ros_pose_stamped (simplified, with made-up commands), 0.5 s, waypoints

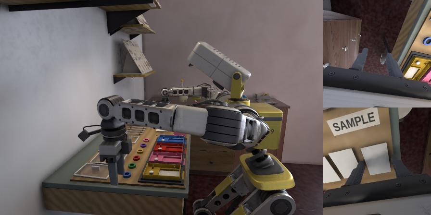R 384 -514 31, 0 0 -100, -7 -100 0, 66. L 473 369 138, -1 0 -100, -7 -100 0, 46. Base. Camera 296 911 479, 8 -97 -24, -100 -8 -2
right_pose: {position: {x: 0.3835, y: -0.5140, z: 0.0307}, orientation: {x: -0.999, y: 0.034, z: 0.001, w: 0.001}}
right_gripper: {position: 0.0659}
left_pose: {position: {x: 0.4735, y: 0.3688, z: 0.1378}, orientation: {x: 0.999, y: -0.037, z: -0.004, w: 0.001}}
left_gripper: {position: 0.0459}
base: {forward: 0.0000, left: 0.0000, turn_left: 0.000}

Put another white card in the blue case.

right_pose: {position: {x: 0.3837, y: -0.5138, z: 0.0273}, orientation: {x: -0.999, y: 0.034, z: 0.000, w: 0.001}}
right_gripper: {position: 0.0559}
left_pose: {position: {x: 0.4735, y: 0.3686, z: 0.1377}, orientation: {x: 0.999, y: -0.036, z: -0.004, w: 0.001}}
